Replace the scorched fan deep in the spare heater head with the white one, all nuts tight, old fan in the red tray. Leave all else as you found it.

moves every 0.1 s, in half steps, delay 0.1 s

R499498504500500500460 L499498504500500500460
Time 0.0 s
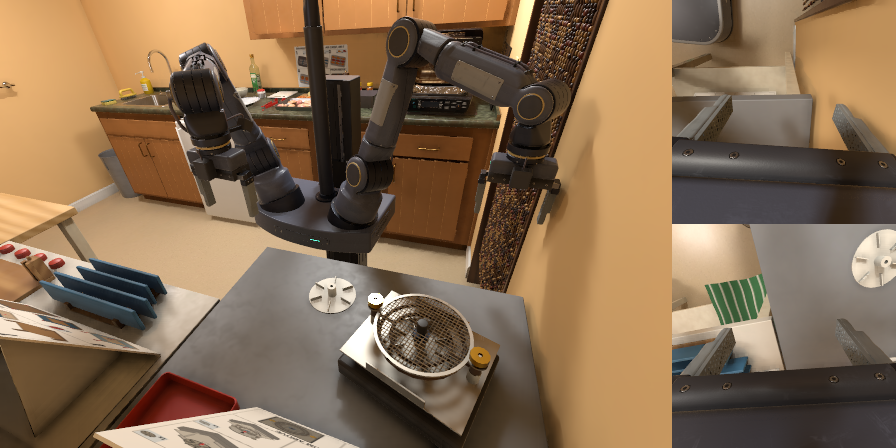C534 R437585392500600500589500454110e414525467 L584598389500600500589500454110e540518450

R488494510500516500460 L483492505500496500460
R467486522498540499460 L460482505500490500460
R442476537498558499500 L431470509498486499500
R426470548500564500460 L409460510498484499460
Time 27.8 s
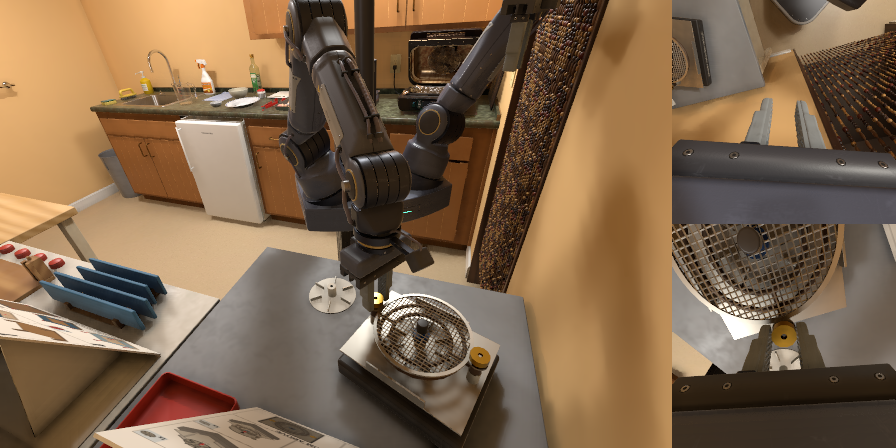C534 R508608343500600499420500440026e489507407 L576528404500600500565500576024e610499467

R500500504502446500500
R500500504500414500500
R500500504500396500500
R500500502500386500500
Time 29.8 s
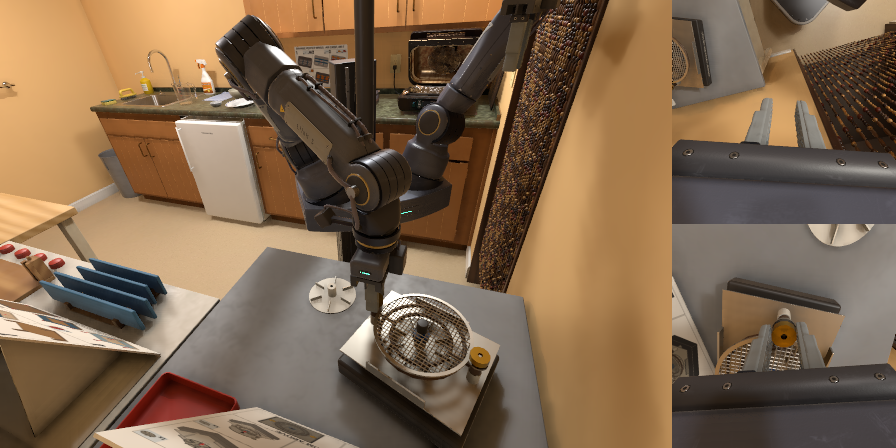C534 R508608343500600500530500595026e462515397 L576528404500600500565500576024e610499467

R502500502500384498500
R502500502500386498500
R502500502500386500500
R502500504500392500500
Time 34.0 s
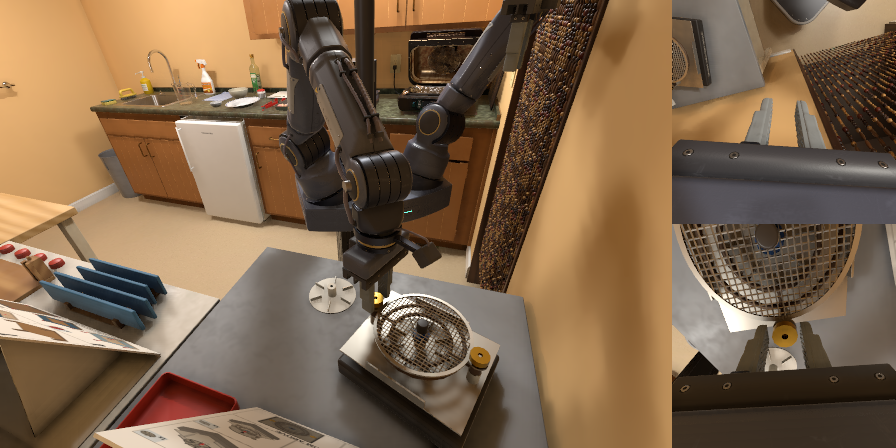C534 R508608343500600500425500434034e488507406 L576528404500600500565500576024e610499467

hold
R498498502500498500466
hold
hold
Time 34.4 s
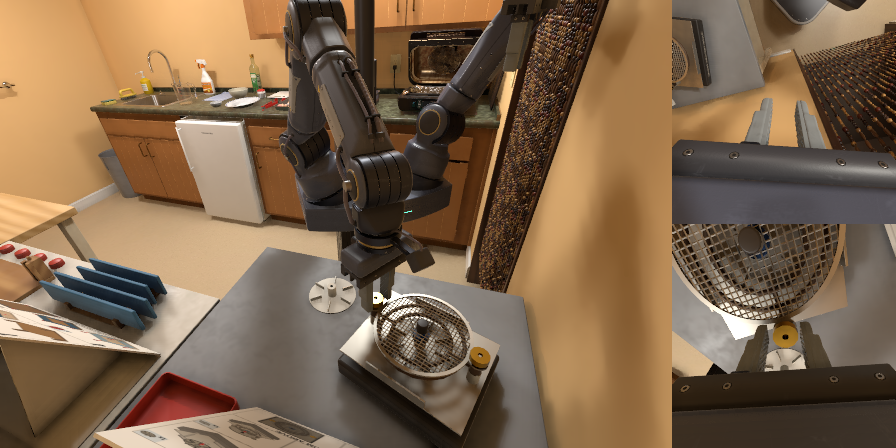C534 R508608343500600500420500440034e489507407 L576528404500600500565500576024e610499467

hold
R502500502500494498500
R500500502500464498500
R500498502500430500500
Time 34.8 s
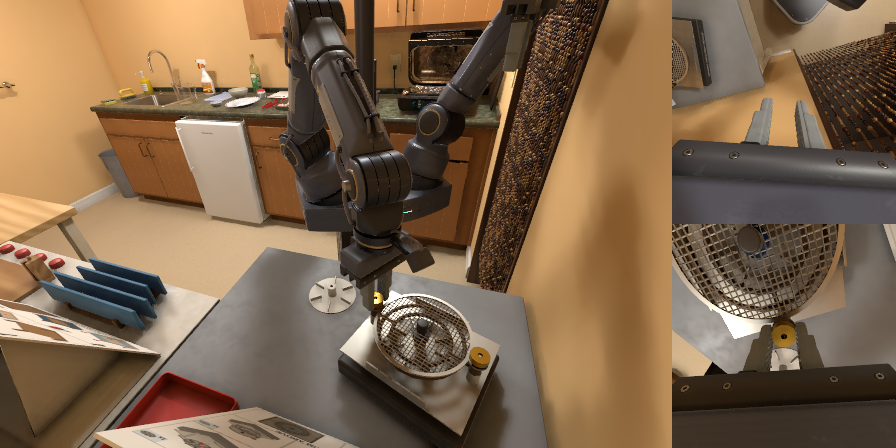C534 R508608343500600500421500439024e488507406 L576528404500600500565500576024e610499467

R500500502500402500500
R500500502500392500500
R500500502500386500500
R500500502500384500500
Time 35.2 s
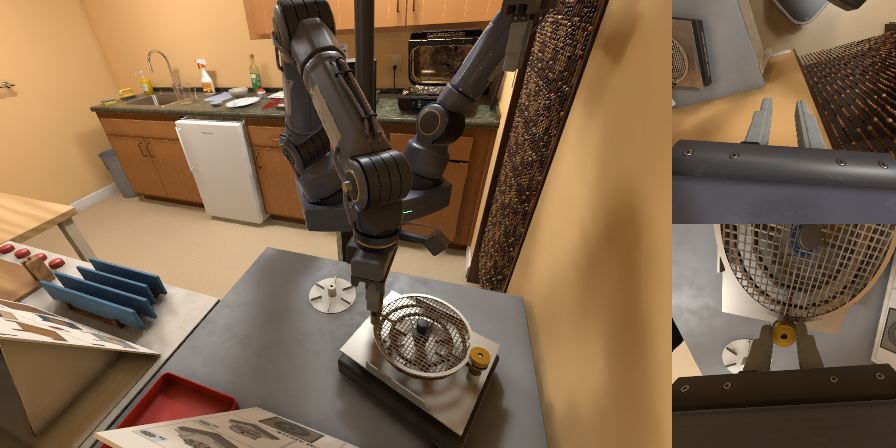C534 R508608343500600500471500404024e483507405 L576528404500600500565500576024e610499467

R500500502500384500500
R500498502500384500500
R500500502500384500500
R500500502500384500500
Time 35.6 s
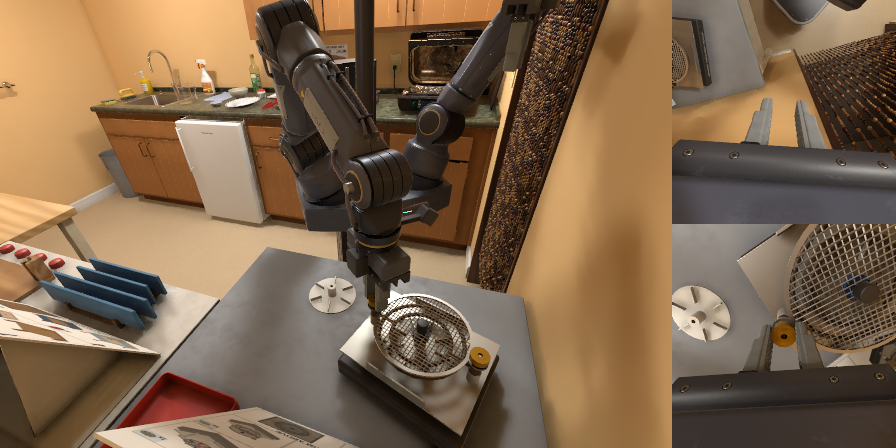C534 R508608343500600500552500415024e476508403 L576528404500600500565500576024e610499467

R502500502500386500500e466514484
R502500502500386500500
R502500502500384500500
R502500502500382500500
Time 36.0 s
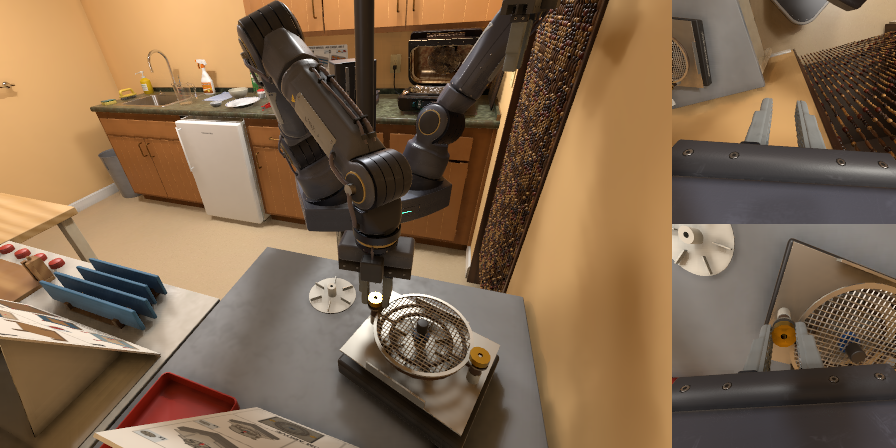C534 R508608343500600500598500480024e470511400 L576528404500600500565500576024e610499467

R502500502500384500500
R502500502500386500500
R502500502500388500500
R502500502500386500500
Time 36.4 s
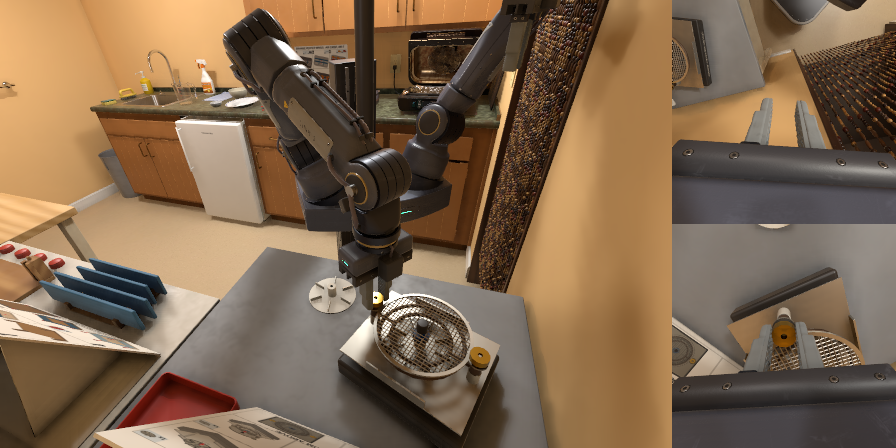C534 R508607343500600500580500560024e464513398 L576528404500600500565500576024e610499467

R502500502500386500500
R502500502500382500500
R502500502500384500500
R502500502498386500500
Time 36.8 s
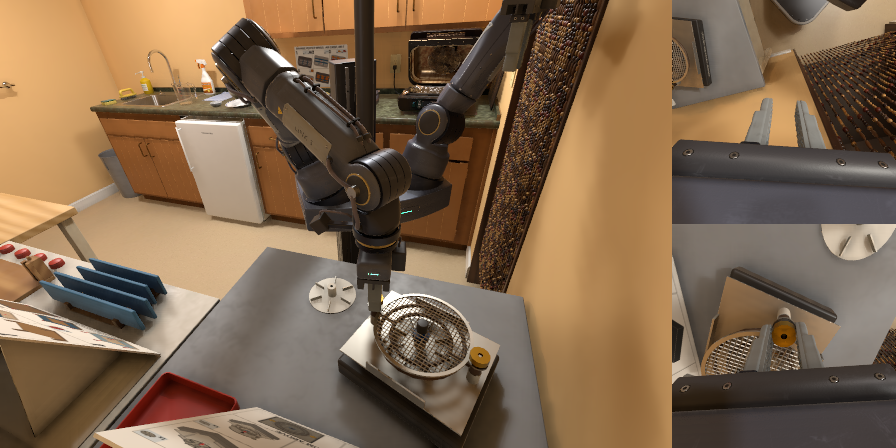C534 R508607343500600500509500600024e460516396 L576528404500600500565500576024e610499467

R502500502498386500500e476522487
R502500502500386500500
R502500502500394500500
R502500502500410500500
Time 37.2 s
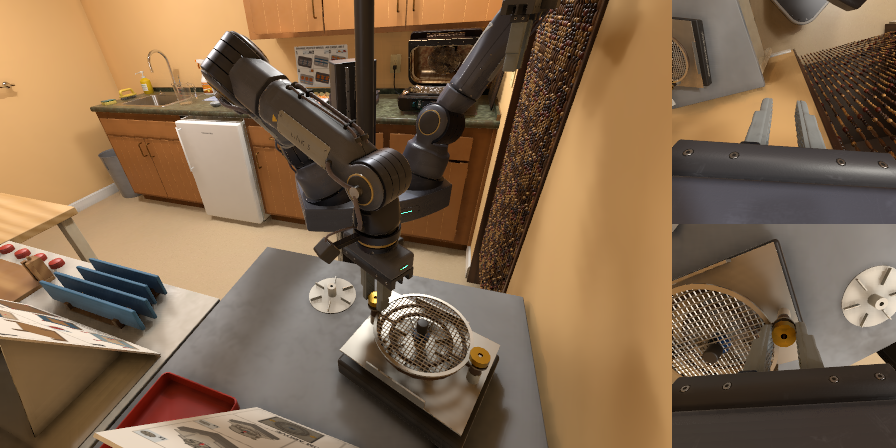C534 R508607343500600500433500574024e455520393 L576528404500600500565500576024e610499467

R502500502500446500500
hold
hold
hold
